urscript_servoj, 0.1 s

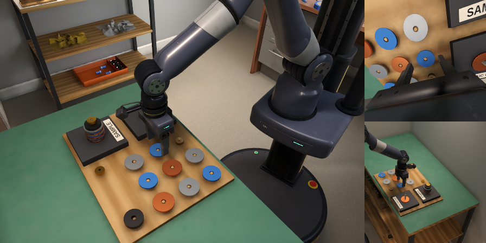R joints 25 44 79 0 57 -12, 508 -210 57, 0 1 -100, -24 -97 0, 68. Torso joints 452. Base. Camera 885 209 656, -56 -48 -68, -66 75 1
servoj([0.4404, 0.7660, 1.3862, 0.0048, 0.9949, -0.2022])
rq_move(98)
set_torso([0.452])
set_base([0.000, 0.000, 0.0000])

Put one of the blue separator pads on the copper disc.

servoj([0.4417, 0.7715, 1.3901, 0.0048, 0.9857, -0.2037])
set_base([0.000, 0.000, -0.0001])
